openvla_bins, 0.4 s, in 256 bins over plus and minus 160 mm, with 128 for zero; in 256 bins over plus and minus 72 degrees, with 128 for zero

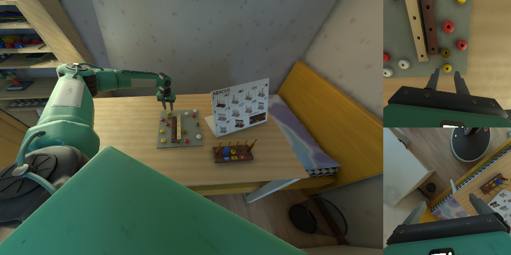R 518 106 165, 0 63 78, -89 -35 28, 110. L -160 -132 880, -1 63 78, -99 -13 10, 37. Base. Head 27 51. Camera 659, 0 -63 -78

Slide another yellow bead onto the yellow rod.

128 128 128 128 128 128 255 128 133 132 128 128 128 86 128 128 128 128 128
